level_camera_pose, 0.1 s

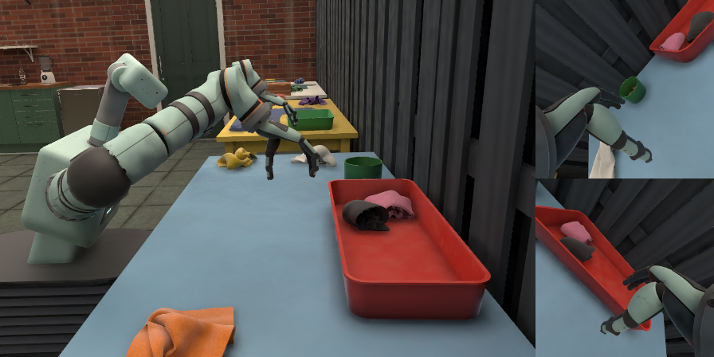R 37 234 819, 9 100 0, 100 -9 -5, 70, tips 13 -2 104, 18 81 105, 3 80 106. L 29 233 1376, 9 100 -1, -99 9 11, 81, tips 13 10 103, 18 -88 105, 3 -88 105. Base. Camera 425, -1 29 96, 100 4 0
R509558455509600500600491495070t500500500i500500500m500500500 L507558594509600499401509511081t500500500i500500500m500500500 B500500500

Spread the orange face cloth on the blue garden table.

R509559455509600500600491495070
